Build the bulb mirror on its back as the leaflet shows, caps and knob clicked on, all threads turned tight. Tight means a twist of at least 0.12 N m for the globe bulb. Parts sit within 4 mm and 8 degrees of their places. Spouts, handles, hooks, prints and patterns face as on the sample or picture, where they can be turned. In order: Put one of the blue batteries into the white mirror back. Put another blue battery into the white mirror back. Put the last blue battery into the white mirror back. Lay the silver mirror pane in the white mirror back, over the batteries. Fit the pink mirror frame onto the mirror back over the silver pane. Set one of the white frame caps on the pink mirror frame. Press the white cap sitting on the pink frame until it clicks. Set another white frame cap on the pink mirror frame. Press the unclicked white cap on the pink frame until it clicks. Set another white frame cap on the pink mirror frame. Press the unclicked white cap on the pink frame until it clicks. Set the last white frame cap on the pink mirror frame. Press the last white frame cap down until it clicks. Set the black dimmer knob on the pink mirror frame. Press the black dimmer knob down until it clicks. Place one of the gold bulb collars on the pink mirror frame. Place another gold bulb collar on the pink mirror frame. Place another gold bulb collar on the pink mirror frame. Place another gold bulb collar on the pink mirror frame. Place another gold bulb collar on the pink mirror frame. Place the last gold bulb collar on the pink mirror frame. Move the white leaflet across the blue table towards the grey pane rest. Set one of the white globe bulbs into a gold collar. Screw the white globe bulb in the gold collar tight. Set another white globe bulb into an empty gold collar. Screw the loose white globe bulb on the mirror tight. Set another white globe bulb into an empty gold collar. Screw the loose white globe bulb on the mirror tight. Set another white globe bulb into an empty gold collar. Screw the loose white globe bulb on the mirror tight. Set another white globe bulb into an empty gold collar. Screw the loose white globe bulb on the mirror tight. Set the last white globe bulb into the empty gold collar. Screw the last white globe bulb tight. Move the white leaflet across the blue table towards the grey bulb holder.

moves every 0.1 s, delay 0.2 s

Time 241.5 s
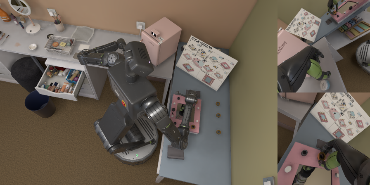C560 R599843431502600503545496589026t515526624i523568625m506567625r490543556l478542551e568814337 L494825507500600500401500510037t515488624i515418625m506456574r491459566l479461560e402783483

R500507500
hold
R500501499
hold
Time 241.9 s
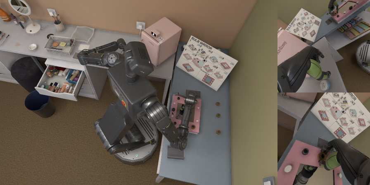C560 R599846431502600503545496589027t515526624i523567625m506567625r490543556l478542551e567814336 L494825507500600500401500510037t515488624i515418625m506456574r491459566l479461560e402783483

hold
Rt500509498i500496499m500496499
Rt500503500i500499500m500498500
R500500499t500499500i500501500m500501500
Rt500497500i500503500m500503500
Rt500495500i500505500m500505500
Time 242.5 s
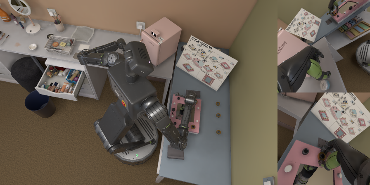C560 R599846431502600503545497589027t515526624i524568625m506567625r490543556l478542551e567815336 L494825507500600500401500510037t515488624i515418625m506456574r491459566l479461560e402783483

Rt500493500i500507500m500507500r500498503l500499501
Rt500493500i500504500r500497504l501498505
Rt500493500r500498506l500499504
Rl500499503
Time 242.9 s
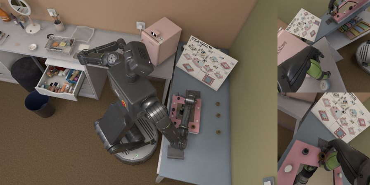C560 R599846431502600503545497589036t515522624i524573625m506573625r490543557l478541551e567815336 L494825507500600500401500510037t515488624i515418625m506456574r491459566l479461560e402783483

Rr500500502l500500502
R501498500r500500502
R501493500t500499501r500500502l501500502
R502486500t500501501r500500502
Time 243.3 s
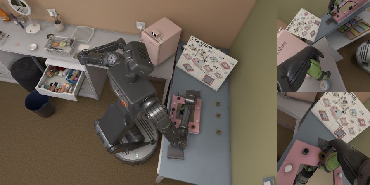C560 R599846431502600503545497589044t515517624i524575625m506576625r490540562l478540556e567814336 L494825507500600500401500510037t515488624i515418625m506456574r491459566l479461560e402783483

R512482499500501500500t500503500r500500502l500500502
R525482498500502500500r500500502
R539491497500504500500
R549500496500504500500l501499501
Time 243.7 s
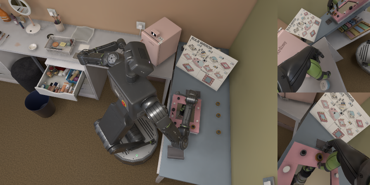C560 R601842431502600503545497589044t515517625i524575625m506576625r490540565l479540558e569813337 L494825507500600500401500510037t515488624i515418625m506456574r491459566l479461560e402783483

R553505495500504500500
R554506495500504500500
R553507496501504499500
R553506496501504499500
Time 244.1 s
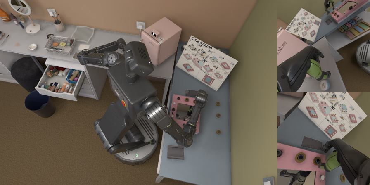C560 R621840430501600502550497586042t515518624i524575625m506576625r490540566l479539560e576809341 L494825507500600500401500510037t515488624i515418625m506456574r491459566l479461560e402783483

R551506496500504499500
R550506496500504499500
R545508496500504500500
R538508497500503500500
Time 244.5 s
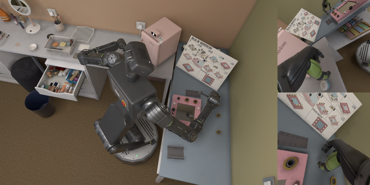C560 R644843429502600503555497583042t515518624i524575625m506576625r490540566l479539560e583805349 L494825507500600500401500510037t515488624i515418625m506456574r491459566l479461560e402783483

R521510498500502499500
R508511498
R500507499
R499502499
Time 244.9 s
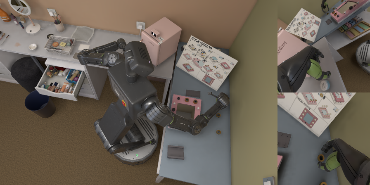C560 R660847428501600503559497581042t515518624i524575625m506576625r490540566l479539560e589800358 L495825507500600500401500510037t515488624i515418625m506456574r491459566l479461560e402783483

hold
hold
hold
R504502499
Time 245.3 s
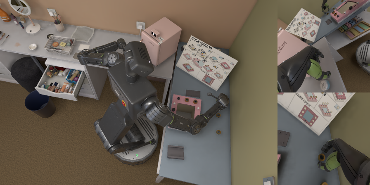C560 R660849428502600503559497581042t515518624i524575625m506576625r490540566l479539560e588801358 L494825507500600500401500510037t515488624i515418625m506456574r491459566l479461560e402783483

R508505499
R509509500
R507512500
R503512500
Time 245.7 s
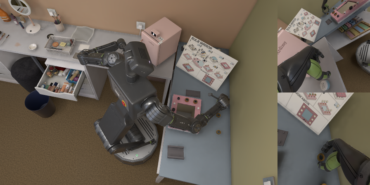C560 R663851428502600503559497581042t515518624i524575625m506576625r490540566l479539560e589800360 L494825507500600500401500510037t515488624i515418625m506456574r491459566l479461560e402783483

R500509499
R500504499
hold
R499501499
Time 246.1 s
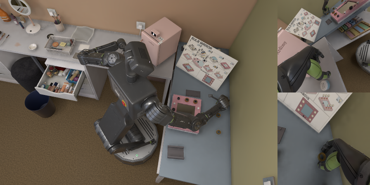C560 R664856428502600503559497581043t515518624i524575625m506576625r490540566l479539560e589799364 L494825507500600500401500510037t515488624i515418625m506456574r491459566l479461560e402783483

hold
Rt500506500i500495500m500495500
Rt500510500i500490500
Rt500506500i500496500m500495500
Rt500504500i500496500m500495500
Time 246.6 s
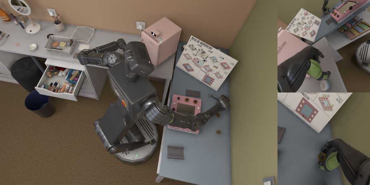C560 R664856428502600503559497581039t515519624i524572625m506573625r490540566l479539560e589799364 L494825507500600500401500510037t515488624i515418625m506456574r491459566l479461560e402783483

Rt500504500i500498500m500495500
hold
Rt500503499i499500500m500499499
Rt501508498i499498499m500497498r500500498l500501498
Rt501513497i499495499m500495498r500500497l500500497
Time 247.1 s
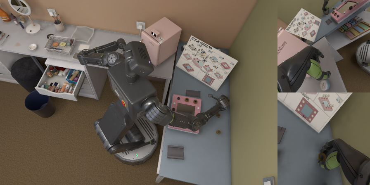C560 R664856428502600503559497581029t515523625i524567625m506568626r490540566l479539560e589799364 L494825507500600500401500510037t515488624i515418625m506456574r491459566l479461560e402783483

Rt501513497r500500497l501500497
Rt501513497i500495499m500494498r500500497l501500497
R500499499r500500497
R500497499i499494498r500500497l500500498
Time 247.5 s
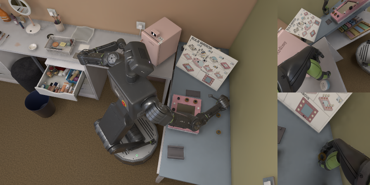C560 R664856428502600503559497581027t515525624i523566625m506567625r490540563l479539557e589799364 L494825507500600500401500510037t515488624i515418625m506456574r491459566l479461560e402783483

R500493500t500510498i499495499r500500497l500500498
R498487499t500508498i499497499m500495499l500501498
R491480494500496500500r500501497l500501498
R482477488500493500500l500501498
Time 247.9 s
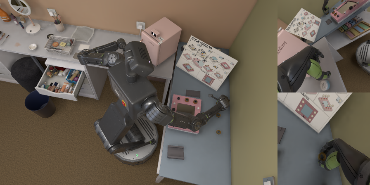C560 R664855428502600503559497581027t515525624i524566625m506567625r490540560l479539554e589799363 L494825507500600500401500510037t515488624i515418625m506456574r491459566l479461560e402783483

R470481481500491500500t500509498i500496499
R460487475501490500500t500511498i500495499r499501499l500501499
R456492472501489501500t501512498m500494498
R455493471500489501500m500493498r500501499l500501499
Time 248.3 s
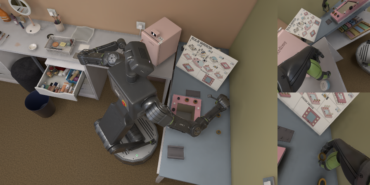C560 R657847423502600502552497586027t515525624i523567625m506567625r490541557l479541552e587801352 L494825507500600500401500510037t515488624i515418625m506456574r491459566l479461560e402783483

R456493472500489501500i499495499r500502499
R455494471500489501500t501512497
R455494472500489501500
R455494472500489501500
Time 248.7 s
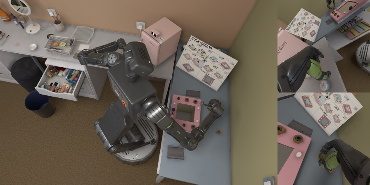C560 R638843411502600503537496593027t515525624i524566625m506567626r490542556l478542551e579803332 L494825506500600500401500510037t515488624i515418625m506456574r491459566l479461560e402783483

R456493472500489501500
R456493472500489501500
R456494472501490501500
R456494472501490501500e478470464
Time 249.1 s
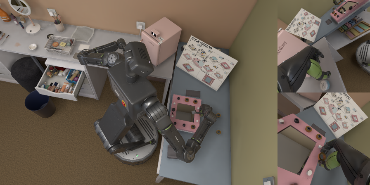C560 R619841399502600503522497598027t515525624i524566625m506567626r490543556l478542551e571796313 L494825506500600500401500510037t515488624i515418625m506456574r491459566l479461560e402783483

R458494473500489501500e478470469
R460495475499490500500e478472474
R465498478500491500500
R471503481500491501500
